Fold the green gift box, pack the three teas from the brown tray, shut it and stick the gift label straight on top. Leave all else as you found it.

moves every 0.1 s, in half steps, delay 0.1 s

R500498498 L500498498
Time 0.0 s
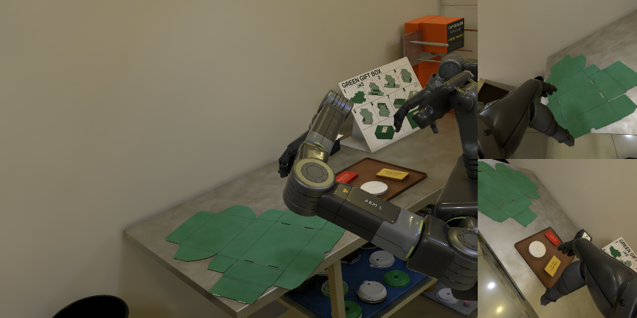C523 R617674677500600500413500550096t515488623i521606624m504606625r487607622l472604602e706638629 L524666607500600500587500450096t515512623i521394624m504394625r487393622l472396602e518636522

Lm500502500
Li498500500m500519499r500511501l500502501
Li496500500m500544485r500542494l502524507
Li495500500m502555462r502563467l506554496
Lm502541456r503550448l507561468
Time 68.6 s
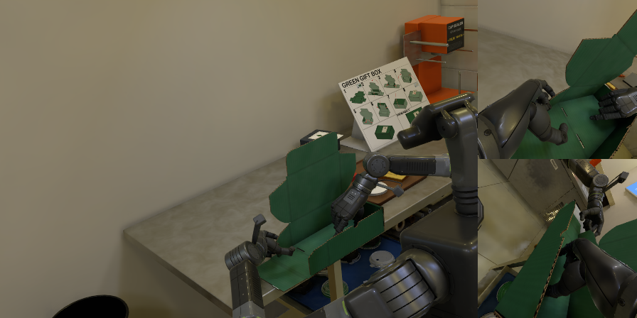C523 R549725621483596521421500438049t512504626i514591627m506544572r491540563l479539557e650687621 L504716599578547541547500412040t515491615i515415616m506456575r490460567l479461560e482714482

Ri502484500m500500497r500500497l500500498 L549498492500480500500
Rt504513500i502486500m500500497r499500497l500500498 L551498498500482500500
Rt504509500i502490500m500500497 L549498508500482500500i500503500
Rt504503500i502495500m500500497r500501498l500501498 L545498514500484500500i500503501
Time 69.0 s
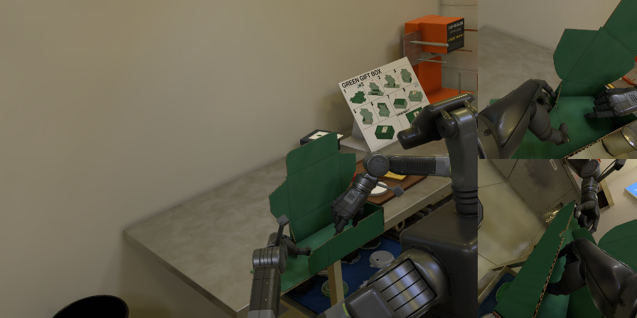C523 R548725621483596521421499438042t511508626i514587627m506544568r491540560l479539554e650687621 L513716597572547551558501418041t515491615i515414616m506456575r490460567l479461560e483716478

R506524503t504500500i502499500m500500497r500501498 L527498512500490500500
Rt503497500i501502500l500501499
Rt503495500i501503500r499502500l500501500 Li501502500
Rt503493500i501504500m500500502l500501501 Li501501500
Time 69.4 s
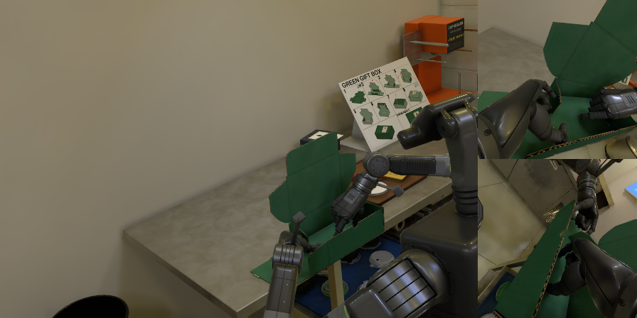C523 R549725621483596521421499438042t512509625i514587627m506544564r490540557l479540552e650687621 L520716599567547558565501424040t515491615i515416617m506456575r490460567l479461560e487721481

Rt503492500i501506500m500500503r500501502l500500502
Ri501506499m500500504r500500503l500500503
Rt503491499i501507499m500500504r500499503l501499503 L500498502
Rr500499503l501499503 L499498504
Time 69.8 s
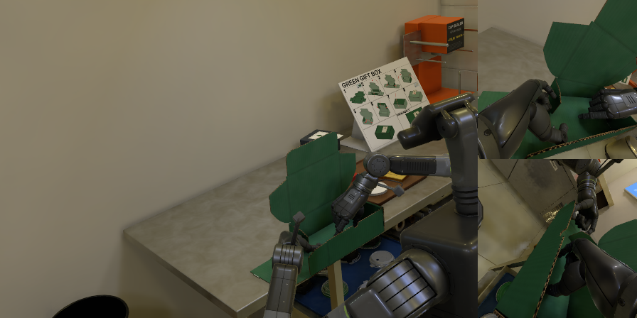C523 R549725621483596520421499438045t511505625i514588627m506544567r490542559l478540554e650687620 L520716599567547558565501424039t515491615i515417617m506456575r490460567l479461560e487721481

Rm500500503 Li501499499
Rt504496500i502504500r500500502l500500502 Li500499499
Rm500500502
Rt504495500 Li500499500
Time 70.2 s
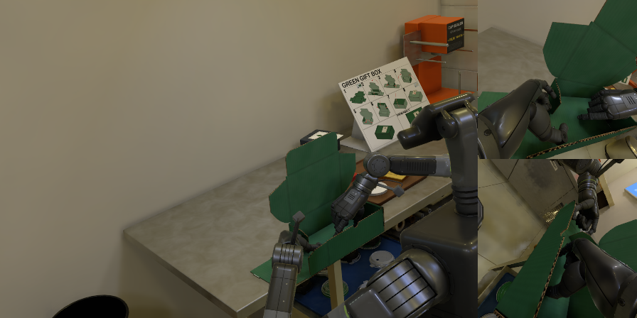C523 R549725621483596520422499438050t511503625i514591626m506544571r490541563l479539557e650687620 L520715600567547558565501424039t515491615i515417616m506456575r490460567l479461560e487721481

Ri501504499r500500501
Rm500500501 L509500505500498500500i500498500
L519500512500492500500
L506500503i500499501
Rl500500501 L476498483
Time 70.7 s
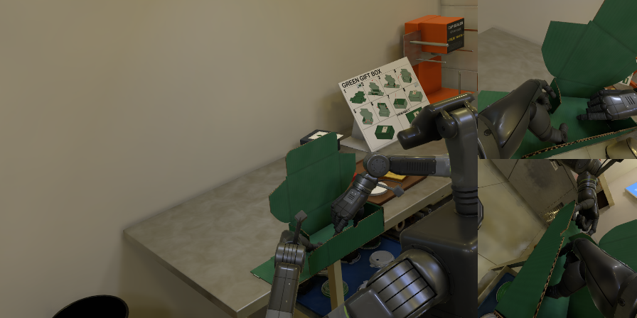C523 R549725621483596521421499438050t511502625i514591626m506544572r490541564l479540558e650687620 L521716601565547559567501426040t515491615i515416616m506456575r490460567l479461560e489723483

L443498460500498500500
L422498446500496500500e468460423
L423500440500490500500e474462418
L432498437500482500500
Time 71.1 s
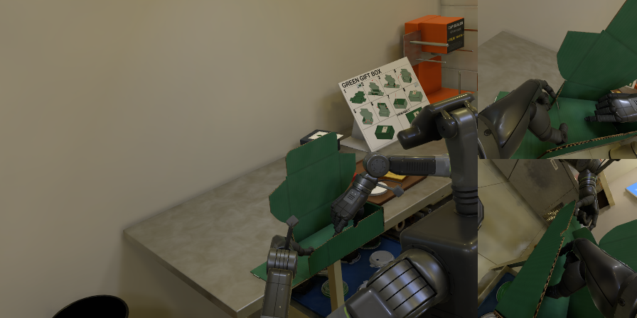C523 R549725621483596521422500438051t511502625i514592626m506544572r490541564l478540558e650687621 L511715594564547561569501428040t515491615i515415617m506456575r490460567l479461560e485719473

L451498443500478498500
L469498456500482500500
L493500461500488500500
L517500460
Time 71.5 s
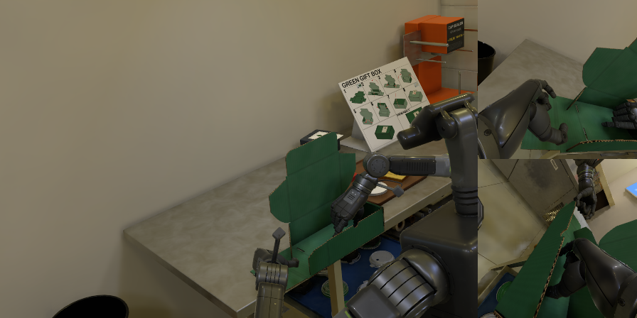C523 R549725621483596521422500438051t511502625i514592626m506544572r490541564l478540559e650687621 L500715583556547568577500437040t515491615i515415617m506456575r490460567l479461560e484716458

L533500460
L539500463
L537502477
L533500496
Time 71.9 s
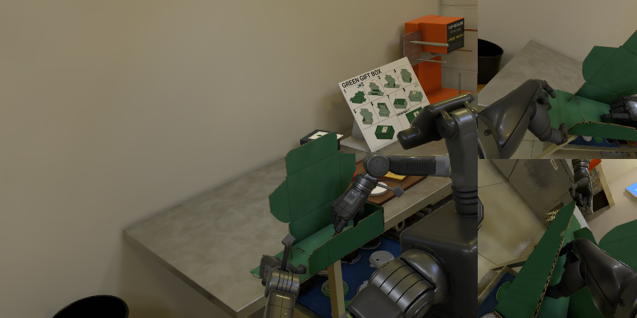C523 R549725621483596521421500438051t511502625i514592626m506544572r490541564l478540559e650687621 L504715574553547571580501439040t515491615i515415617m506456575r490460567l479461560e486715450

L534500519498500500500
L540500533
L535500539
L527500540e507524551
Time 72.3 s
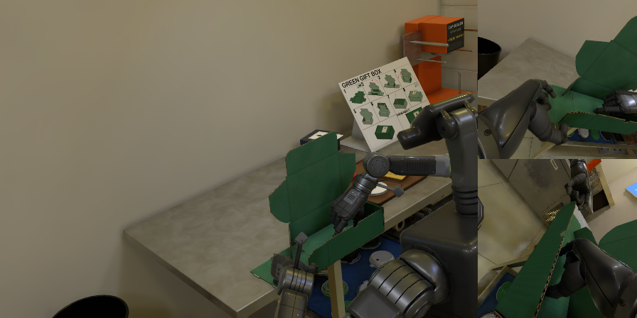C523 R549725621483596521421500438051t511502625i514592626m506544572r490541564l478540559e650687621 L512715575553547570580500440040t515491615i515415617m506456575r490460567l479461560e489721455

L511500540500502500500
L495498542500506500500
L484500544500510500500
L482498548500512500500
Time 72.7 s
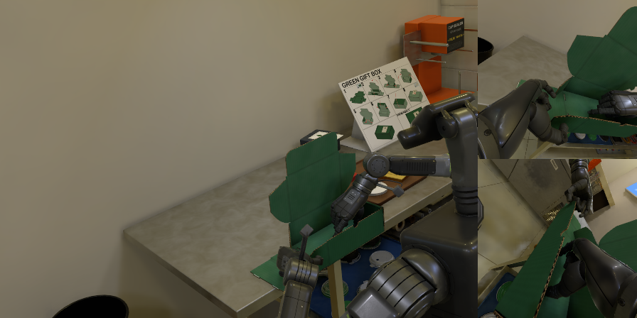C523 R549725621483596521421500438051t511502625i514592626m506544572r490541564l478540559e650687620 L515715583555547569578500438040t515491615i515415617m506456575r490460567l479461560e489724464

L490498549500514500500
L497498552500516500500t500499500
L508500549500516500500
L518500545500516500500
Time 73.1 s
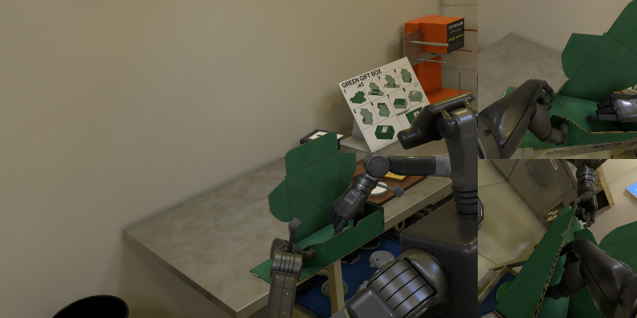C523 R549726621483596521421500438052t511502625i513593625m506544572r490541564l478540559e650687620 L513715592561547564573500431040t515491615i515416617m506456575r490460567l479461560e486721473

L518500533500512500500i499498500
L512498518i499497500
Lt502500501
hold
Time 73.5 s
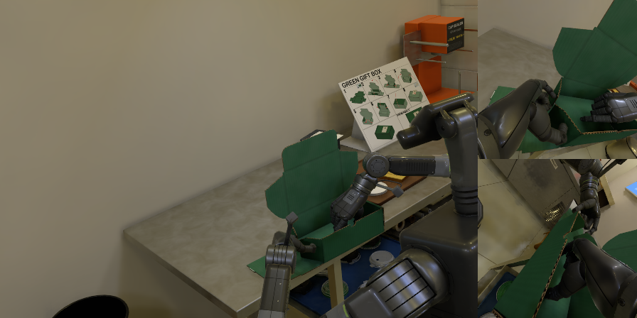C523 R548726621483596521421500439056t511498624i512595625m506544572r490541564l478540559e650687620 L516715599567547558565500424039t514490615i515416617m506456575r490460567l479461560e486719480

hold
Lt502500500i500501500
Lt503501500
L505500505500502500500t503503504i501498504
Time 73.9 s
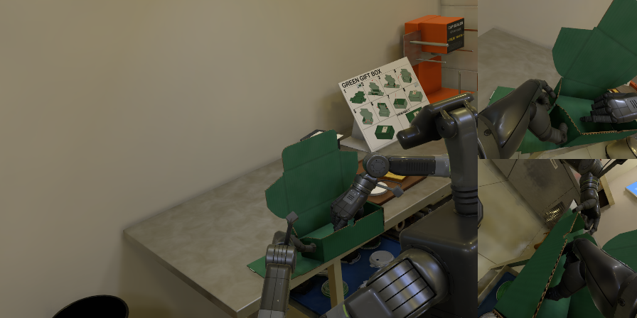C523 R548726621483596521421500439056t511498624i512595625m506544572r490541564l478540559e650687620 L516715600567547558565500424039t514490616i514415616m506456575r490460567l479461560e486719480

L506498513500506500500i501497505
L506498519500508500500t502505506i501494508
L508498519500510500500t502502505i501496506
L507498521500510500500t502501504i501496504
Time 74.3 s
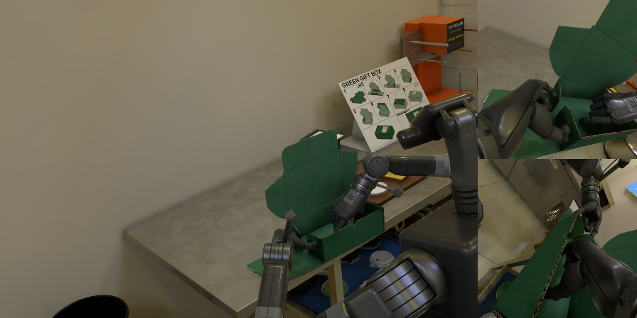C523 R548726621483596521421500439056t511498624i512595625m506544572r490541564l478540559e650687620 L516715602569547555562500421047t516495621i515409624m506456575r490460567l479461560e485718482

L509498521500510500500t502500503i501497502
L512498520500508500500t501501501i500496501
L518498520500506500500t503503501i500496500
L521498521500504500500t502506500i500494499
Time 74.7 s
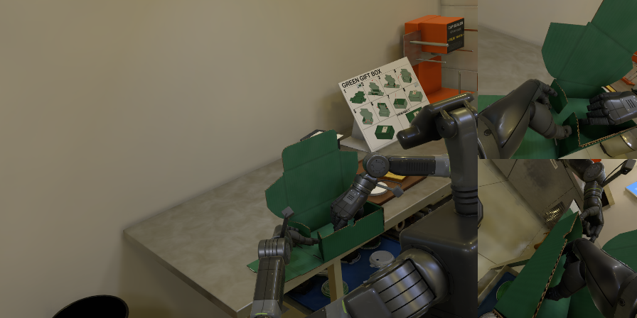C523 R548726621483596521421500439056t511498624i512595625m506544572r490541564l478540559e650687620 L518715606573547550556500417049t517496624i515406627m506456575r490460567l479461560e485716487

L524498519t501506499i500494498
L526498515t500508499i501493498e505500521
L528498514t499507499i501494498
L528498516t499508499i501491497
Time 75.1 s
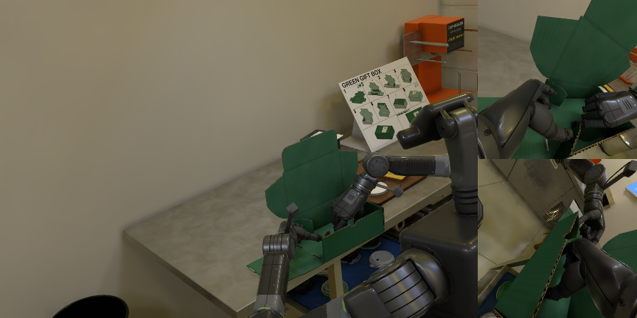C523 R548726621483596521421500439056t511498624i512595625m506544572r490541564l478540559e650687620 L522715610574547549555500417058t517502624i515402626m506456575r490460567l479461560e486717491

L526500515
L508500503t500505499i500490497
L478500483i500491497
L448498465t499491502i499503500
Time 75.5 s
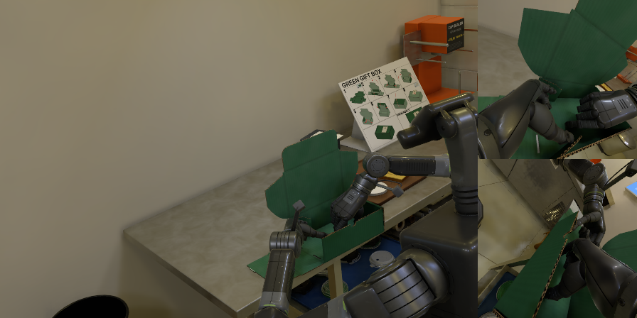C523 R548726621483596521421500439056t511499624i512595625m506544572r490541564l478540559e650687621 L525715612574547549555500416067t516508623i516397625m506456575r490460567l479461560e488718495

L431498455i499511501
L430498453t499492501
L437500458i500506500
L457500472t500498499i500505499
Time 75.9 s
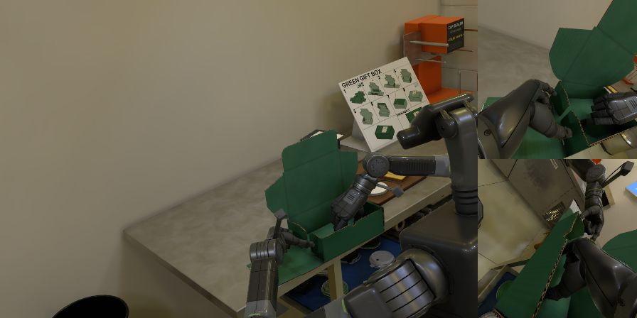C523 R548726621483596521421500439056t511498624i512595625m506544572r490541564l478540559e650687621 L511715603574547549555500417053t515499625i515406625m506456575r490460567l479461560e483714484

L483500488t500497499
L498498498t500491500i500511501m500500499r500500499l500500499
Lt501473498i502526497m500500497r500500497l500500497
Lt498501499i500499499m500501500r500500499l501500500
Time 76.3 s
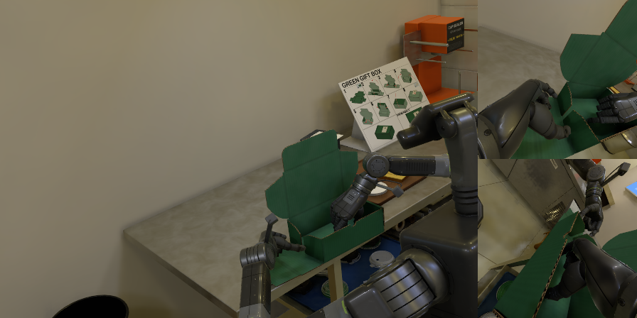C523 R548726621483596521421500439056t511498624i512595625m506544572r490541564l478540559e650687621 L507715600574547549555500417042t515492624i515415625m506456574r490460566l478461559e481713480

Lt498508499r500500501
Ll500500501
L502498498t501506500
Lt500502500
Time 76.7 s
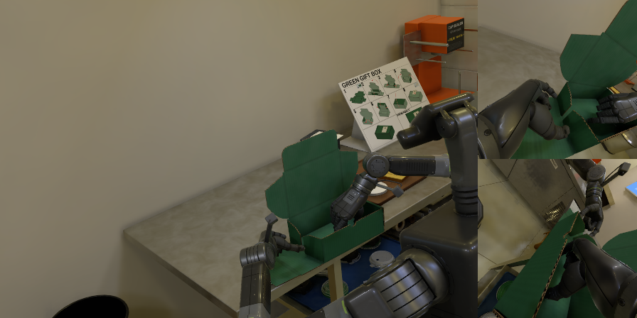C523 R548726621483596521421500439056t511498624i512595625m506544572r490541564l478540559e650687621 L507715600574547549555500417045t513494623i515412624m506457574r490460566l479461559e481713480

hold
Lt500500499
Lt501500500
L498498498
L478498485498500502500
L457498472498502504500t500499498i500502496
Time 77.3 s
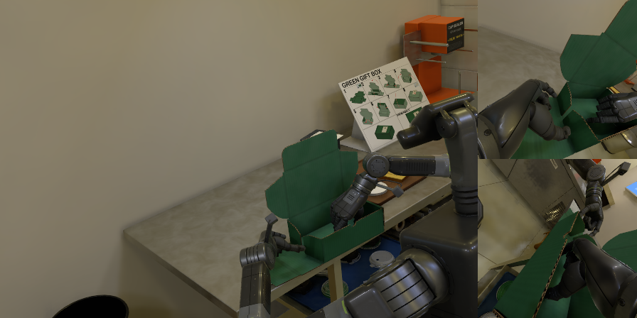C523 R548726621483596521421500439056t511498624i512595625m506544572r490541564l478540559e650687620 L507715599574547549555500416047t515496623i515411624m506457574r490460566l478461559e481713480

L451494472493502509500t500494492i500508487
L460492481486502516500t501489484i501509485
L472486494476502527500t502485493i501508499m500499499r500500499
L481484506469504538500t500500498i500500498m500499500r500499500
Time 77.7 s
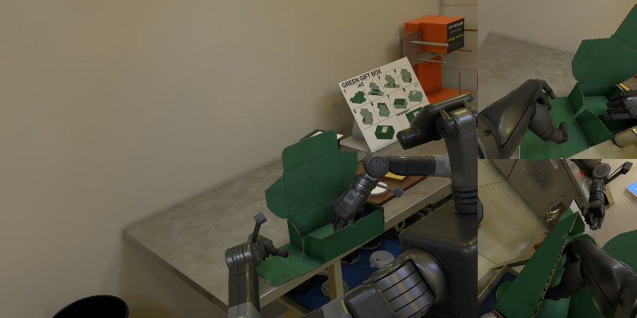C523 R548726621483596521421500439056t511498624i512595625m506544572r490541564l478540559e650687620 L497714594570557544554499416032t516487612i516421610m506457574r490460566l478461559e479708476

L484480512460504547500t500500497i500500498r500499500
L484480514455504555500t500492497i502511494m500500499r500500499l501500499e486424581
L484476516452504558500t499502498i500499497m500501500r500501500l501500500e494418590
L484480516455504555500t499500500i500501499e504424591
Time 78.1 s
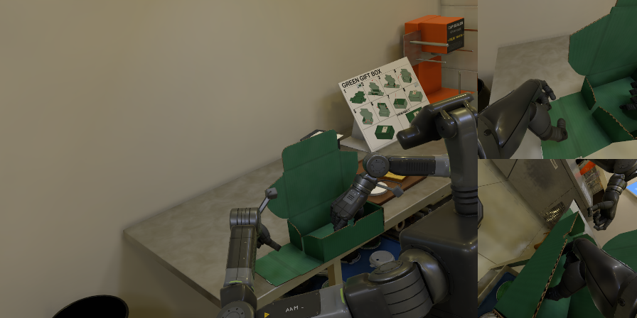C523 R548726621483596521421500438056t511498624i512595625m506544572r490541564l478540559e650687621 L492712596545587521553493415023t516480610i517427609m506456574r490460565l479461559e475696488

L486484514459504549500t500504497i499494499m500500501r500500501l500500501
L488494513467504540500
L488512513476504529500i500498499
L488534515483502520500t500501499
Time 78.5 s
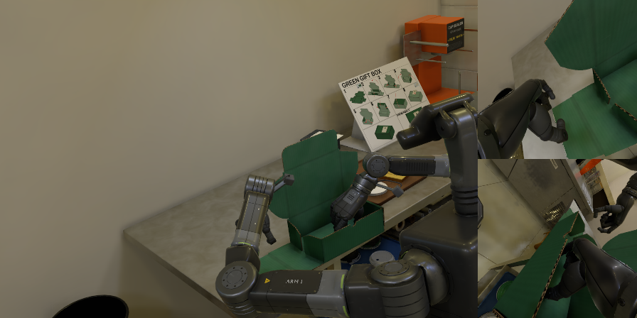C523 R548726621483596521421500438056t511498624i512595625m506544572r490541564l478540559e650687621 L488710598514599494554487417029t516484608i516422608m506457574r490460566l479461560e477682505

L488556517491500511500
L490566517
L492560513
L495544507
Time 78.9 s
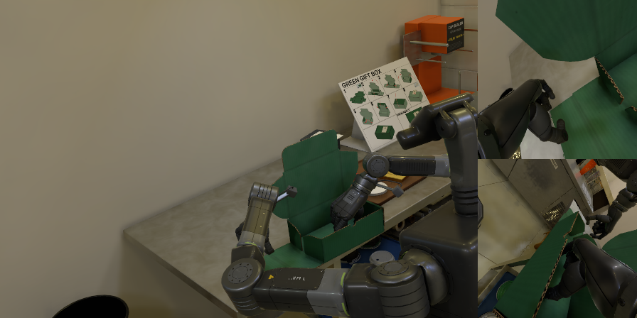C523 R548726621483596521421500438056t511498624i512595625m506544572r490541564l478540559e650687621 L485722601508599488554486417030t516484607i516422608m506456574r490460566l479461560e480684510

L500532502
L502526496
L507516491
L510506483
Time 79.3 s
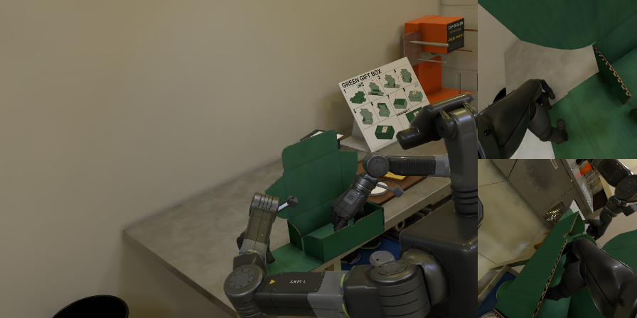C523 R548726621483596521421500438056t511498624i512595625m506544572r490541564l478540559e650687621 L485729601507599488554486417030t516484607i516422608m506456574r490460566l479461560e480689510

R506518497498498498500 L510500483500498500500
R508518497498496498500 L508498485500496500500
R508518497498494498500 L508500487500496500500
R508518497498494498500 L508500487500496500500e495496491
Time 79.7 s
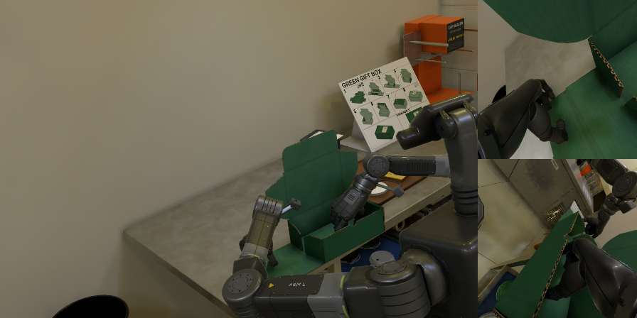C523 R549726621483596521422500437056t511499624i512595625m506544572r490541564l478540559e650687621 L487729598508599489556486418031t516484607i516421607m506456574r490460566l479461560e479690507

R508518497496494498500 L508500485500494500500
R508518497496494498500 L508498485500494500500
R508518497498494498500 L508500487i500501500
R508520497498494498500 L508500487498496500500
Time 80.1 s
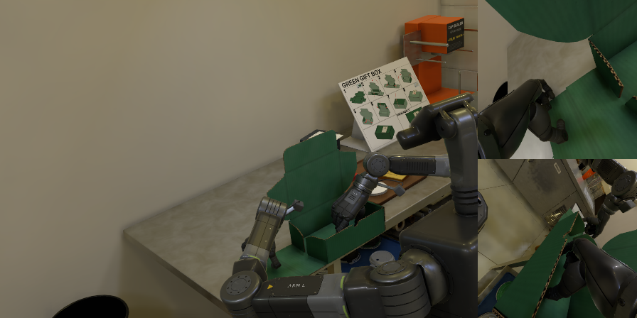C523 R549726621482596520424500434056t511498624i512595625m506544572r490541564l478540559e650688621 L488729595508599489559487420031t516484607i516421607m506456574r490460566l479461560e478689505

R508520497498494498500 L508500487498494500500i500502500
R506518497498494498500 L507496489
L502480496500498500500
L502460500i500502500
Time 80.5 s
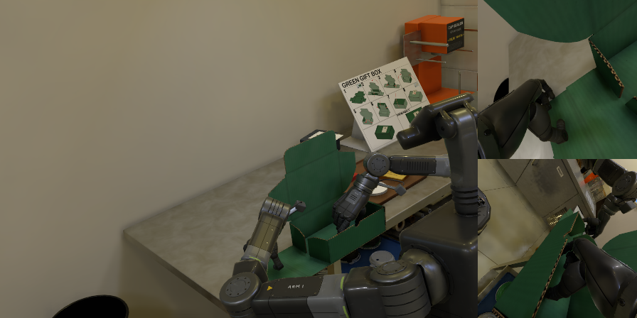C523 R550726620481596520427500432056t511498624i512596625m506544572r490541564l478540559e650688620 L489729593508599489561486422031t516484607i516421608m506456574r490460566l479461560e478690504

L507452493
R506520499 L517454480i500499500
L529450465i500499500
L538442457
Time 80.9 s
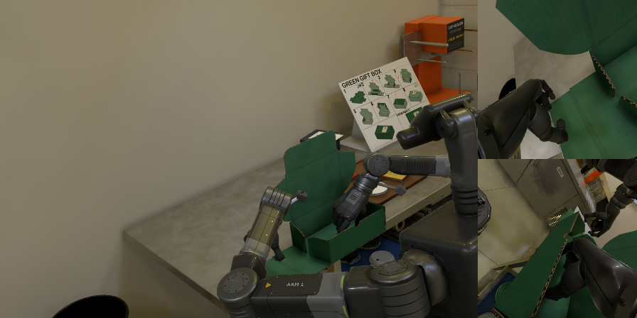C523 R550726620481596520427500432056t511498624i512595625m506544572r490541564l478540559e650688620 L492720591508599489562487422030t516484607i516422608m506456574r490460566l479461560e477686504

L538444455e490472483
L531452460
L519472476
L507490493
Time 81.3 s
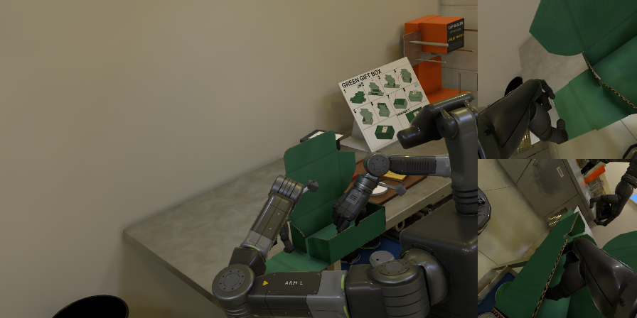C523 R550726620481596520427500432056t511498624i512595625m506544572r490541564l478540559e650688620 L499709582508599490562487422030t516484607i516422608m506456574r490460566l479461560e475681500

hold
hold
L508512485517514508500
L514526468536528517500
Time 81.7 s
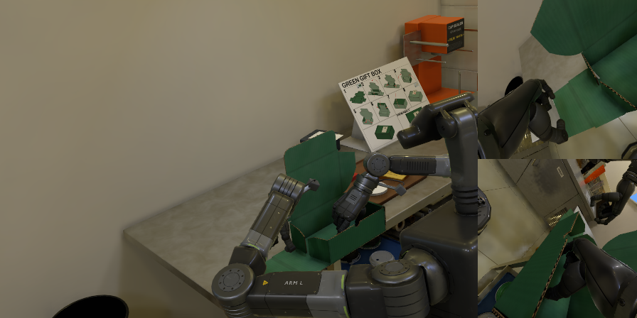C523 R550726620481596520427500432056t511498624i512595625m506544572r490541564l478540559e650688620 L499709582507599490561488422030t516484607i516422608m506456574r490460566l479461560e475681500

L516534454548538522500
L516536452549540525500
L516534458546538522500
L515532466538532517500
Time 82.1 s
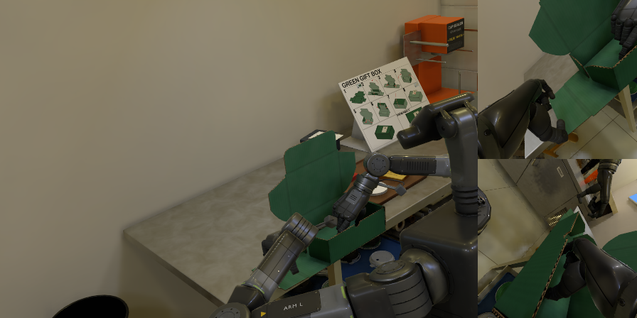C523 R550726620481596520427500432056t511498624i512595625m506544572r490541564l478540559e650688620 L502716574493597523537524410030t516484607i516422608m506456574r490460566l479461560e472689478

L511540475527522512500
L508554485519516509500
L503556494
L498550502
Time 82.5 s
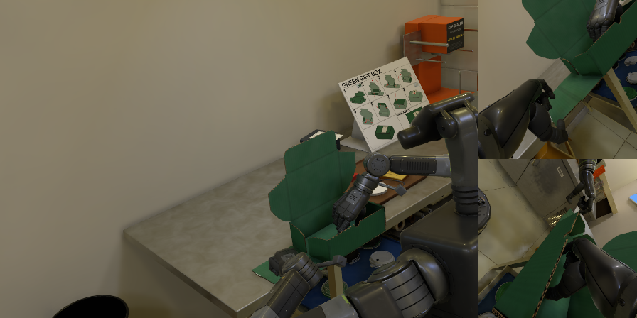C523 R550726620481596520427500432056t511498624i512595625m506544572r490541564l478540559e650688620 L503725570490590542520543412030t516484607i516422608m506456574r490460566l479461560e474694460

L490532515
L485516522500500500500e498502514
L480504528
L478496527
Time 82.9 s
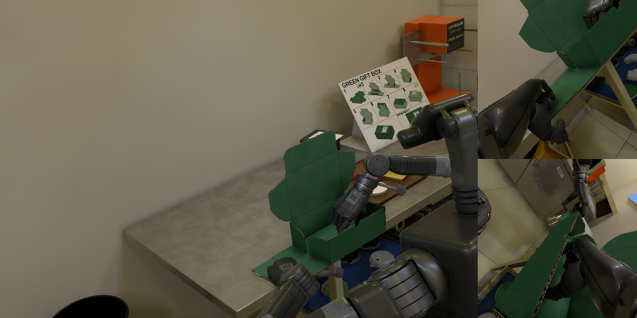C523 R550726620481596520427500432056t511498624i512595625m506544572r490541564l478540559e650688620 L502731572490590542520544412030t516484607i516422608m506456574r490460566l479461560e475698459

L486486518
L494474511
L501466504502502496500
L503462504503504494500
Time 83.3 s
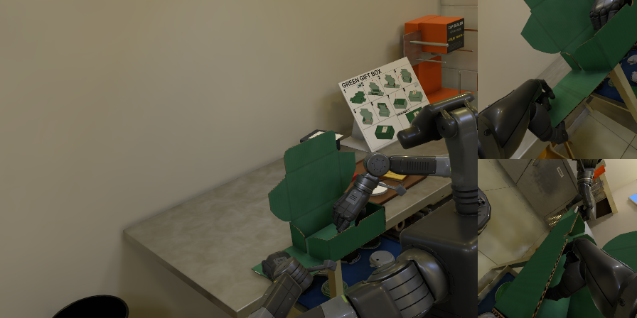C523 R550726620481596520427500432056t511498624i512595625m506544572r490541564l478540559e650688620 L498728576490590543520544412030t516485607i516422608m506456574r490460566l479461560e474696462

L504462502501504492500
L503462504501504490500t500502502i499498503
L507454507504508484500t500503503
L511446509505510480500t499504504i499498504
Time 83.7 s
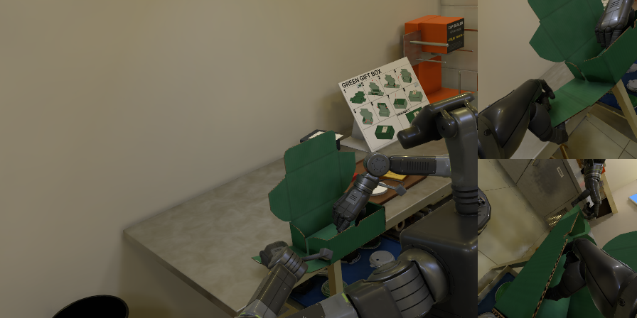C523 R550726620481596520427500432056t511498624i512595625m506544572r490541564l478540559e650688620 L499720577498590544520544412032t516486608i515420609m506456574r490460566l479461560e473693462

L514438514505512474500t499506508i500496507
L520430521506514471500t499504506i500497504
L523426527508514473500t499506509i500493510e491470521
L526430532505512478500t501502507i500495507
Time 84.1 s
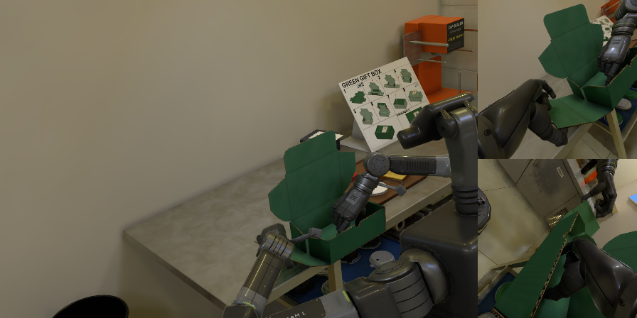C523 R550726620481596520427500432056t511498624i512595625m506544572r490541564l478540559e650688620 L503707580519586547520544412042t514494616i515416616m506456574r490460566l479461560e472687463

L529436538504508486500t501498505
L535440543501504492500t502493501i500500501
L542450548501502494500t502494500
L546460550t502498499
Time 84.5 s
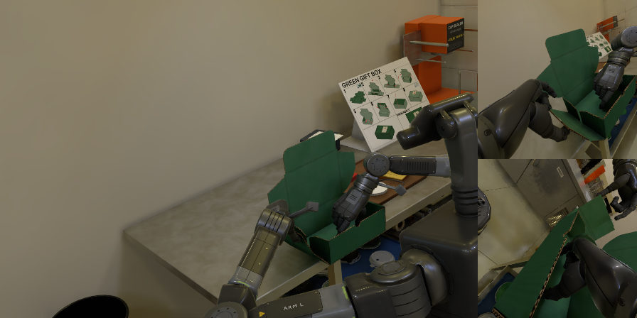C523 R550726620481596520427500432056t511498624i512595625m506544572r490541564l478540559e650688620 L509695587529583548519544412046t514495623i515411623m506456574r490460566l479461560e471683472

L550470551501500496500t500501499
L550478551501500496500t501502501i500499502e509496572
L547492544499500494500t502501501e512496564
L540506537493498491500t503500502
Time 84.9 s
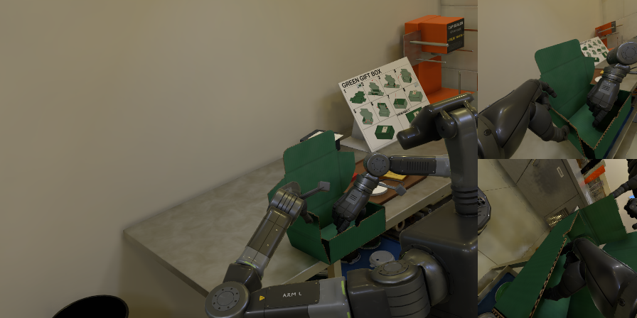C523 R550726620481596520427500432056t511498624i512595625m506544572r490541564l478540559e650688620 L521688599532582548520543412047t514495622i515410624m506456574r490460566l479461560e472683487

L534516533489494489500t504499501
L528522532488492486500t504500501i500499500
L524530529486492484500t504500501i500499501
L521536525484492482500t502500501
